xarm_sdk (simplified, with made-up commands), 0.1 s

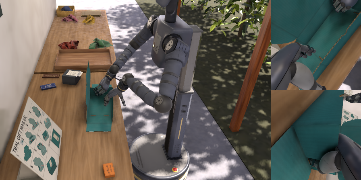R 494 -123 21, 70 -5 -71, 8 100 0, 0, tips 14 41 124, 21 54 125, 4 52 125, -13 51 122, -27 51 109. L 392 133 104, -10 6 -99, -89 43 12, 96, tips 15 12 123, 22 -106 124, 4 -106 125, -13 -107 122, -28 -104 102. Base. Camera 565 1479 1062, -18 -83 -53, -98 19 5
right.set_servo_cartesian([494.0, -123.3, 20.6, 179.8, 44.7, 175.5])
right.set_gripper_position(0)
right.move_thumb(14.1, 40.8, 123.5)
right.move_index(20.7, 54.0, 125.2)
right.move_middle(3.9, 52.5, 124.9)
right.move_ring(-12.6, 51.1, 121.6)
right.move_little(-27.3, 50.6, 109.5)
left.set_servo_cartesian([391.6, 133.0, 104.5, 173.3, 0.5, -115.9])
left.set_gripper_position(850)
left.move_thumb(15.2, 11.8, 123.0)
left.move_index(21.6, -106.2, 124.0)
left.move_middle(4.0, -106.4, 125.0)
left.move_ring(-12.5, -106.9, 121.6)
left.move_little(-28.1, -104.4, 102.2)
base.move(0.0, 0.0, 0.0)

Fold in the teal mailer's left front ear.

right.set_servo_cartesian([497.0, -128.1, 8.7, 180.5, 44.8, 175.5])
right.move_thumb(16.7, 58.8, 116.5)
right.move_index(20.3, 44.7, 121.1)
right.move_middle(4.6, 48.4, 122.7)
right.move_ring(-11.7, 48.6, 120.4)
right.move_little(-26.8, 49.8, 109.2)
left.set_servo_cartesian([383.6, 162.3, 106.2, 174.7, -0.5, -129.4])
left.set_gripper_position(849)
left.move_thumb(15.1, 11.4, 123.0)
left.move_index(21.1, -105.6, 124.2)
left.move_middle(4.1, -106.5, 124.9)
left.move_ring(-12.6, -106.9, 121.5)
